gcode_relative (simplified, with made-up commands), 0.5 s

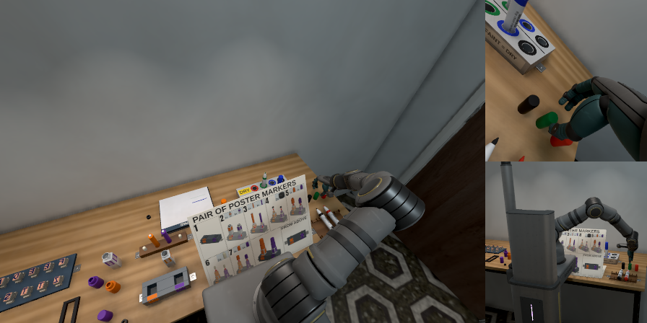R 374 -399 63, 1 0 -100, 100 -4 1, 32, tips 13 17 104, 21 62 106, 5 62 105. Base. Camera 15 127 762, 67 -27 -69, -38 -93 0

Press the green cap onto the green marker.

G91 G1 X-0.2 Y-0.7 Z-24.9 A0.0 B0.0 C0.0 S32.3
